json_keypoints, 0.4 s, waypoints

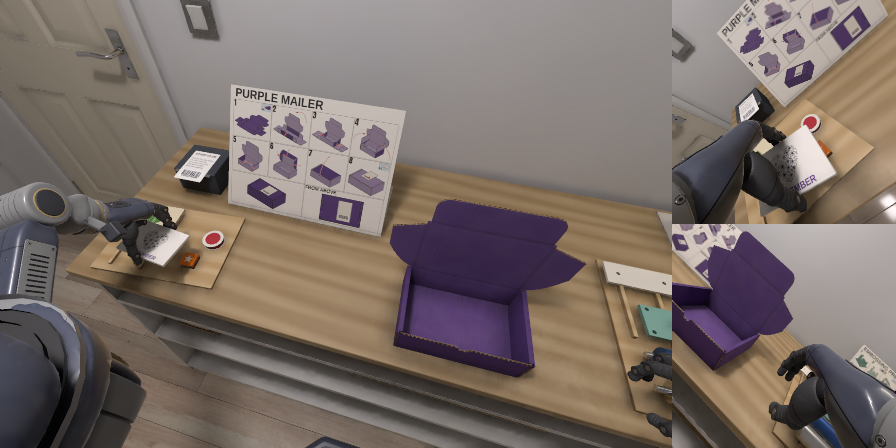R 338 -377 138, 30 8 -95, 92 25 31, 39, tips 15 20 124, 24 74 126, 6 74 125, -10 41 67, -21 39 60. L 407 512 95, 0 0 -100, -100 9 0, 83, tips 15 3 125, 23 -98 127, 6 -93 126, -10 -42 56, -22 -42 50. Base. Head 16 50. Camera 106 22 657, 62 18 -77, 28 -96 0
{"right": {"points": [302.1, -386.3, 252.3, 310.7, -384.0, 129.0, 365.2, -369.1, 147.4], "thumb": [14.8, 19.7, 124.1], "index": [23.6, 74.1, 125.6], "middle": [6.0, 74.2, 125.4], "ring": [-10.1, 40.5, 66.9], "little": [-21.0, 39.4, 59.9]}, "left": {"points": [407.6, 511.0, 214.9, 355.7, 516.2, 95.1, 458.7, 506.9, 94.7], "thumb": [15.1, 3.0, 125.2], "index": [23.2, -97.6, 126.8], "middle": [6.4, -93.2, 125.6], "ring": [-10.0, -42.4, 55.8], "little": [-21.9, -42.0, 50.5]}, "base": [0.0, 0.0, 0.000], "head": [0.279, 0.871]}

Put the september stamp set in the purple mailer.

{"right": {"points": [302.4, -386.7, 252.1, 311.2, -384.3, 128.9, 365.5, -369.4, 147.3], "thumb": [14.9, 19.6, 124.2], "index": [23.6, 74.2, 125.6], "middle": [5.9, 74.2, 125.4], "ring": [-10.2, 40.6, 66.9], "little": [-20.9, 39.5, 59.5]}, "left": {"points": [403.7, 372.9, 222.1, 361.0, 386.0, 102.3, 444.9, 358.4, 101.9], "thumb": [14.3, -4.5, 126.6], "index": [23.1, -96.9, 127.5], "middle": [6.4, -85.5, 125.2], "ring": [-10.6, -41.9, 56.4], "little": [-21.3, -41.6, 50.7]}, "base": [0.0, -0.2, 0.000]}
